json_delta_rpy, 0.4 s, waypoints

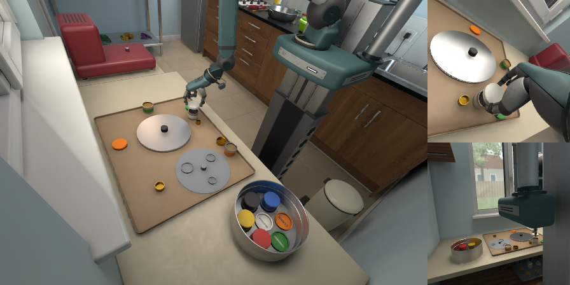R 413 -213 87, 0 0 -100, 84 -55 0, 33, tips 15 14 124, 15 79 126, 6 45 63. Base. Camera 815 434 626, -46 -53 -71, -83 54 14

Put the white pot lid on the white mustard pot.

{"arm": {"position": {"x": -0.5, "y": -0.4, "z": -13.1}, "rotation": {"roll": -0.1, "pitch": 0.1, "yaw": 0.1}, "grip": 0.18, "thumb": {"thumb_x": 0.8, "thumb_y": 14.1, "thumb_z": -1.9}, "index": {"index_x": 1.2, "index_y": -13.6, "index_z": -1.9}, "middle": {"middle_x": 0.0, "middle_y": 0.1, "middle_z": 0.0}}, "base": {"forward": -0.1, "left": 0.0, "turn_left": 0.0}}
